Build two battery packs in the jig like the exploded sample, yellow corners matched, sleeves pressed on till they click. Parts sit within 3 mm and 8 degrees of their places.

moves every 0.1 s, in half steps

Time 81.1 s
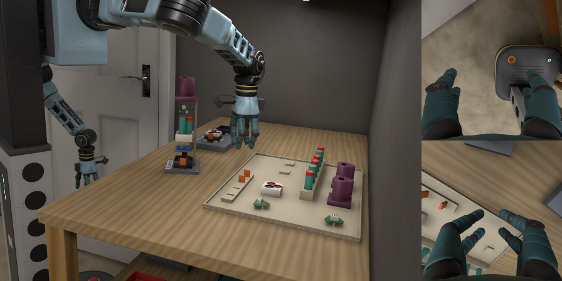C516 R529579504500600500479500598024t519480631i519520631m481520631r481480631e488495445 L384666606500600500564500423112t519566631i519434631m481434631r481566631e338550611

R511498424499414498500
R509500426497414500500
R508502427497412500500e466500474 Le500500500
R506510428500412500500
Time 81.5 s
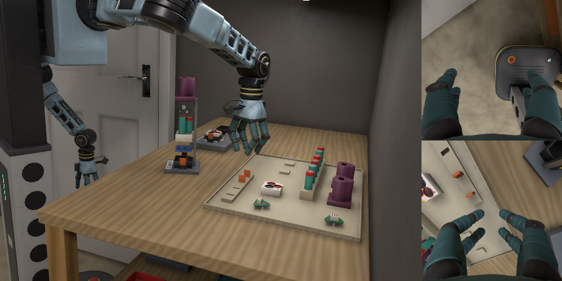C516 R531579490500600500430500572024t519480631i519520631m481520631r481480631e482494440 L384666606500600500564500423112t519566631i519434631m481434631r481566631e338550611

R506520434500416500500
R502528452500438500500
R501530473499464498500
R500524490499484498500
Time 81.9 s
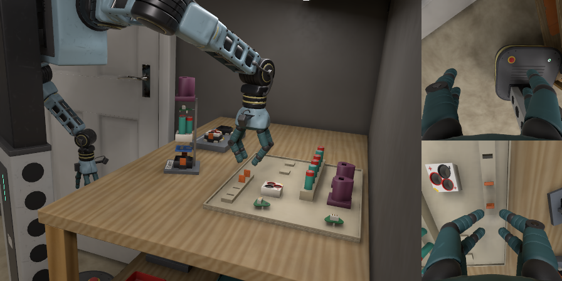C516 R532582482500600500409499541024t519480631i519520631m481520631r481480631e479494438 L384666606500600500564500423112t519566631i519434631m481434631r481566631e338550611

hold
R499502498500498500500
hold
R497498500
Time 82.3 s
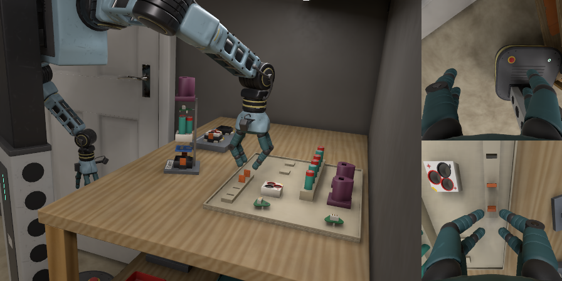C516 R532585481500600500407500537024t519480631i519520631m481520631r481480631e479494439 L384666606500600500564500423112t519566631i519434631m481434631r481566631e338550611

hold
hold
hold
R497498503
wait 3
R498504501
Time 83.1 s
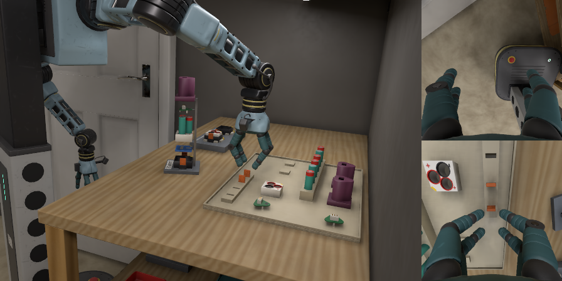C516 R532585481500600500407500537024t519480631i519520631m481520631r481480631e479494439 L384666606500600500564500423112t519566631i519434631m481434631r481566631e338550611

R497512500
R499518498499502498500
R499520498
R498516501
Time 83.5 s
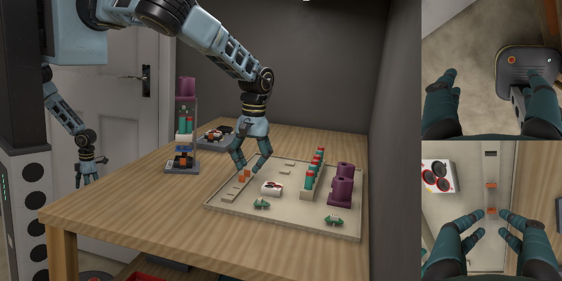C516 R532588481500600500408500538024t519480631i519520631m481520631r481480631e481494439 L384666606500600500564500423112t519566631i519434631m481434631r481566631e338550611

R498510501t500505500i500496500m500495500r500505500
hold
R497502500t500505500i500496500m500494500r500505500
R497502500t500504500i500496500m500495500r500505500
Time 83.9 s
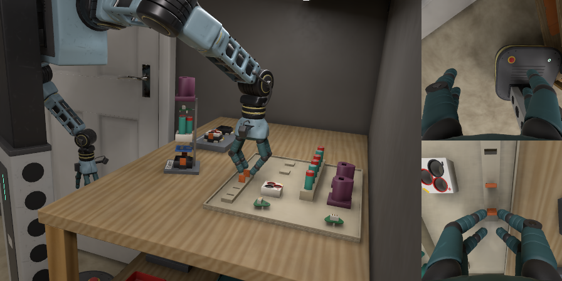C516 R532589481500600500408500538015t519485631i519517631m481515631r481484631e481494440 L384666606500600500564500423112t519566631i519434631m481434631r481566631e338550611

R497498500t500503500i500496500
R497482500t500502499i500497499m500496499r500503499
R497464503t500505498i500492497m500492497r500507497
R495440517t500508497i500487495m500488495r500511495
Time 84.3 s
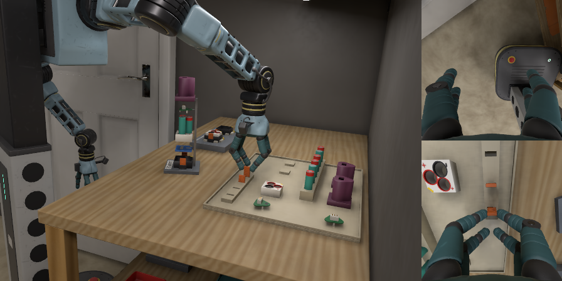C516 R532586481500600500408500538012t519487631i519515631m481509630r481490630e480494439 L384666606500600500564500423112t519566631i519434631m481434631r481566631e338550611

R492426538500500497500t500508497i500488495
R485428574499498496500t500509497i500487495m500493497r500507497
R480442609498498494500
R475464635
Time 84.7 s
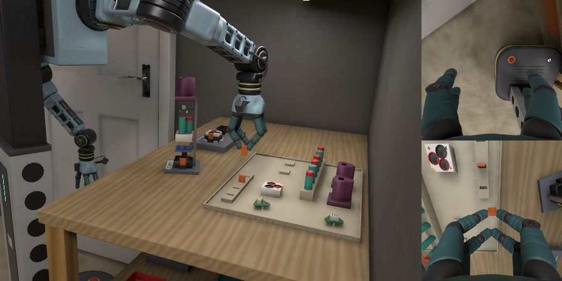C516 R531576491502600499407503538011t519487631i519514631m481505629r481493628e481494439 L384666606500600500564500423112t519566631i519434631m481434631r481566631e338550611

R474480649499500496500
R472492653499500496500
R471498655499498496500
R469498653499498496500e581510610
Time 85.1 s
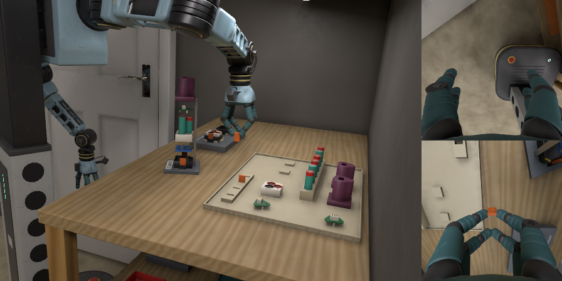C516 R527573516505600497407506537011t519487631i519514631m481505629r481493628e494496451 L385666606500600500564500423112t519566631i519434631m481434631r481566631e338550611

R469498653499498496500e574506620
R471498655499500493500e564506628
R469498653499500493500e554508637
R469498653e541508644
